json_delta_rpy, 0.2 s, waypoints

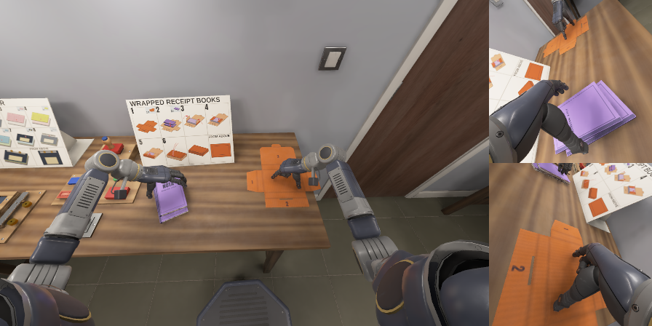R 525 -213 15, 0 0 -100, 49 87 0, 72, tips 15 -12 123, 15 105 124, 6 43 74, -10 40 66, -21 38 60. L 494 268 49, 1 -1 -100, -34 94 -2, 96, tips 15 19 119, 21 -113 120, 4 -113 121, -13 -114 117, -27 -108 100. Base. Head -4 50. Camera 111 -5 651, 64 -5 -77, -7 -100 0

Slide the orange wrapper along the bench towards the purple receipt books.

{"right": {"position": {"x": -17.7, "y": 21.4, "z": 0.3}, "rotation": {"roll": 0.0, "pitch": 0.0, "yaw": -4.5}, "thumb": {"thumb_x": -0.2, "thumb_y": 0.3, "thumb_z": 0.1}, "index": {"index_x": 0.3, "index_y": 0.2, "index_z": 0.5}, "middle": {"middle_x": -0.1, "middle_y": 0.3, "middle_z": -0.1}, "ring": {"ring_x": 0.0, "ring_y": 0.1, "ring_z": -0.2}, "little": {"little_x": 0.4, "little_y": 0.1, "little_z": 0.2}}, "left": {"position": {"x": -0.4, "y": 0.2, "z": 0.2}, "thumb": {"thumb_x": 0.1, "thumb_y": 0.1, "thumb_z": 0.0}, "index": {"index_x": -0.1, "index_y": -0.3, "index_z": 0.2}, "middle": {"middle_x": 0.0, "middle_y": 0.2, "middle_z": 0.0}, "ring": {"ring_x": 0.0, "ring_y": 0.2, "ring_z": 0.1}, "little": {"little_x": -0.8, "little_y": -2.8, "little_z": -2.5}}, "base": {"forward": -0.3, "left": -0.2, "turn_left": 0.0}}
